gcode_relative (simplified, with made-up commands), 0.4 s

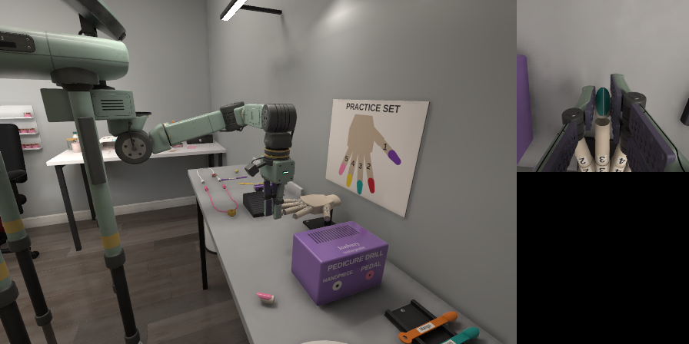R 469 -448 103, 0 0 -100, 15 99 0, 15. Base. Camera 77 -890 397, 58 76 -30, 80 -60 1

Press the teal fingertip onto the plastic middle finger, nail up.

G91 G1 X8.5 Y-1.1 Z-0.1 A0.0 B0.0 C0.0 S0.0
